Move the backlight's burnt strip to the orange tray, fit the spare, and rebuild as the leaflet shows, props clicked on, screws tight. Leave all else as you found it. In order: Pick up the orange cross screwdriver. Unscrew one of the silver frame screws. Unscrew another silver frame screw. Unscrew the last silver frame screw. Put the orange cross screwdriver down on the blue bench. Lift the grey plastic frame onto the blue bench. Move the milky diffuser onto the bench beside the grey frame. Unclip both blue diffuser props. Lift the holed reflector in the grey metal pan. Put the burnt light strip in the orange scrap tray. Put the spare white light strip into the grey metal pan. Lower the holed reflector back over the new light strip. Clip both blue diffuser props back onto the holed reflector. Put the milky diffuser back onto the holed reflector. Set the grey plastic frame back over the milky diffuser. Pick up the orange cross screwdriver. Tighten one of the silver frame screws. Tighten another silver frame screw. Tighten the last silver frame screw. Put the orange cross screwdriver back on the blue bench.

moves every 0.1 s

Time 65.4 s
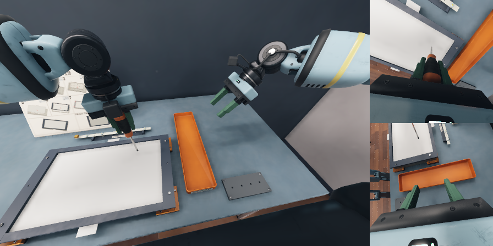C545 R530573340437576489483500599063e618523291 L454574315500600500595499531029e391521269 E490545

L462500475500550501500e465510471
L462500474499550500500e469509470
L463500474499549500500
L463501474500549501500
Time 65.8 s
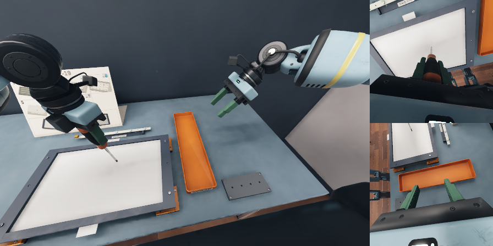C545 R530573340437576489483500599063e618523291 L437574304501600500591499458029e376525256 E490545

L463500475500550501500
L463500475500550501500e477511463
L464500475500549501500e479510461
L464500475500548500500e482511460
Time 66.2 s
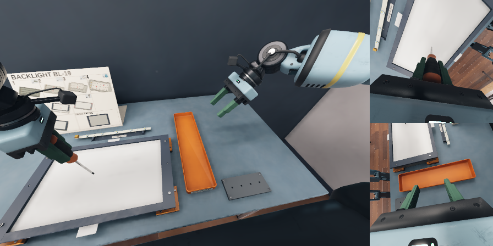C545 R530573340436576489483500599063e618523291 L421575293500600501538501407029e366531240 E490545

L465501476499547500500e485512462
L466500477499546501500e487511462
L466500477500546501500e490510462
L466500477500546501500
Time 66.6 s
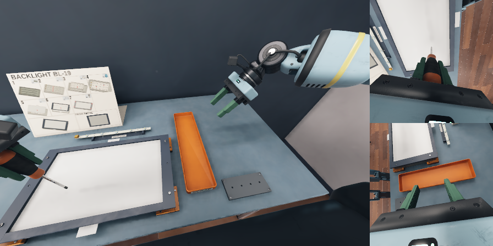C545 R530573340437576489483500599063e618523291 L406575282500600500470500405029e360536222 E490545

L467500477500545500500
L468500477500544500500
L469500478500544501500
L472500481500546501500
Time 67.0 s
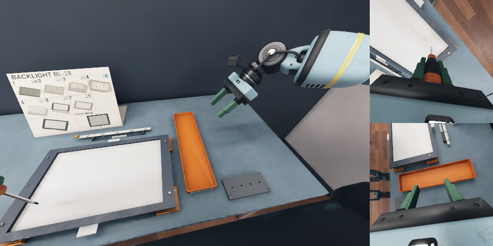C545 R530573340437576489483500599063e618523291 L392575272500600500417500444029e358541206 E490545

L476500484500544500500
L481500487500533500500
L487500491500520500500
L493499496500509500500
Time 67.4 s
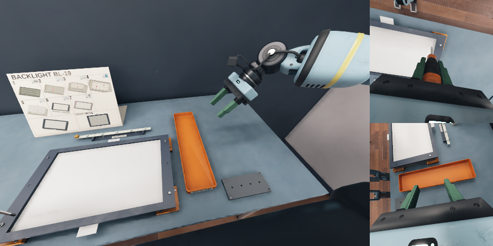C545 R530573340437576489483500599063e618523291 L383575267501600500400501490029e359543197 E490545

L498499499
L500500500
hold
hold
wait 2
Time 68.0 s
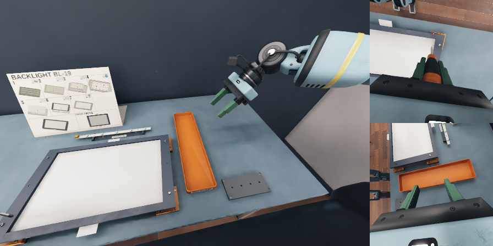C545 R530573340437577489483500599063e618523291 L383575266501600500400501492029e359543197 E490545

L492501497
L484503493500500501500
L481505491
L484506492e501506488
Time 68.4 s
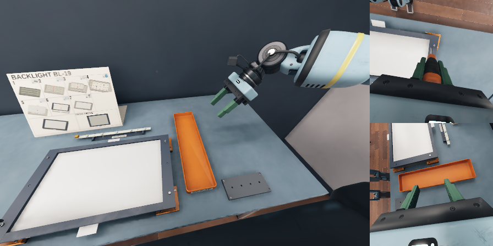C545 R530573340437577489483500599063e618523291 L376577263500600500400500492029e360544192 E490545

L490507495e501505492
L497507497e500503495
L500506499e500501497
L500507499e500501497
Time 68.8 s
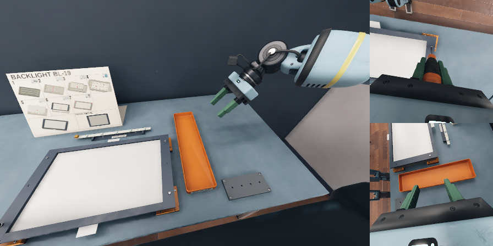C545 R530573340437576489483500599063e618523291 L375579262500600500400500492029e360546190 E490545

L500504500e500501499
hold
hold
hold
hold
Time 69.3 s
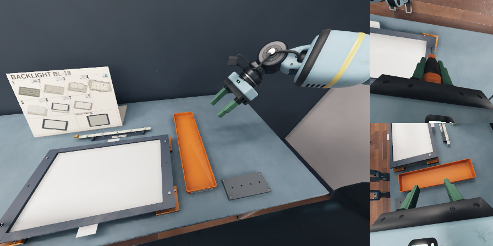C545 R530573340437577489483500599063e618523291 L375579262499600500400499492029e360546190 E490545

L499503501500476499500
L498503501500451499500
L499503500500441500500
L500503499501440500500
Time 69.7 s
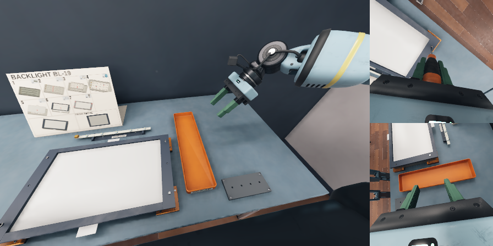C545 R530573340437576489483500599063e618523291 L374579262500600499420499440029e360545190 E490545

L500503498501439500500e500502497
L499503498501440499500
L498503497501440499500
L498503497500440499500
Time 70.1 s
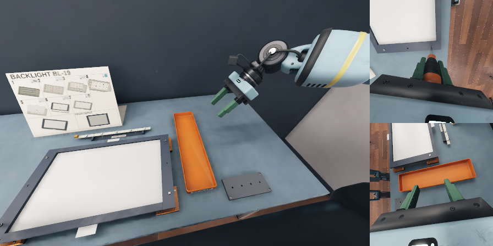C545 R530572340437576489483500599063e618523291 L374579261500600500498500400029e360545188 E490545

L498503498500440499500e500502497
L498503498499440500500
L499503499499440500500
L500503499499442501500
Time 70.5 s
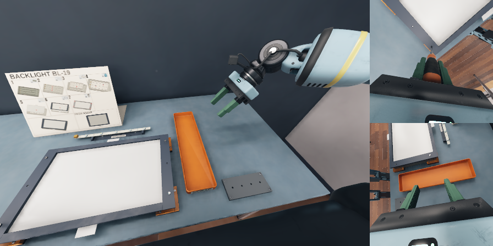C545 R530572339437576489483500599063e618523290 L373578260501600500576499435029e361545187 E490545

L501503500500443501500
Re500500501 L501503500500443501500e500502501
L501503500500443500500
L501503499500442500500
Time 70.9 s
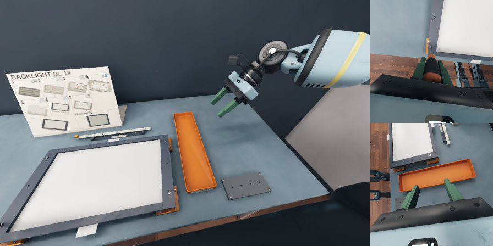C545 R530573340437576489483500599063e618523291 L374579260500600500600500504029e360546187 E490545

L501503499500442500500
L501503500499443500500
L501503501499443500500e498501503
L501503501499443500500
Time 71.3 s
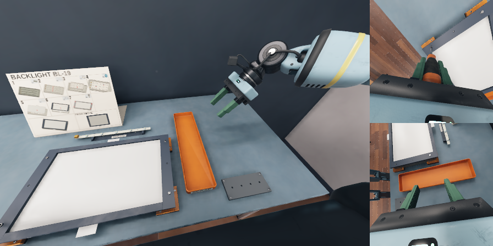C545 R530573340437576489483500599063e618523291 L375579260500600501554499584029e361545187 E490545

L501503501499443500500
L501503501499443500500
L500501500499453500500
L500496500499475500500
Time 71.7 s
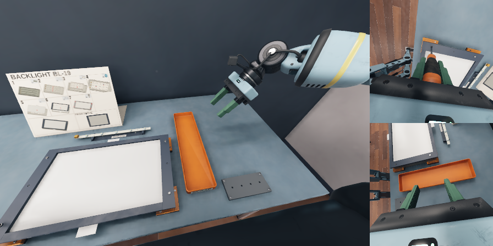C545 R530573340437576489483500599063e618523291 L375579261500600501478499598029e360544188 E490545

L500493499499503500500
L500494498499532500500e499502501
L500497498500550500500e499503499
L499499498500556500500
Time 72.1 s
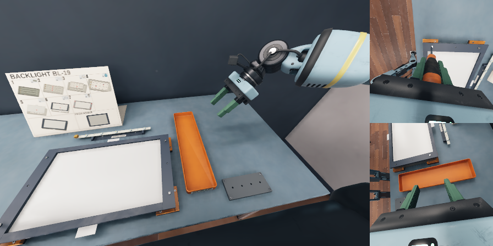C545 R530572339437577489483500599063e619523291 L376577260500600500514500599029e360545188 E490545

L498500498500557500500
L498501499500556500500
L499500499500556501500
Re500500501 L499500500500557501500e500503500
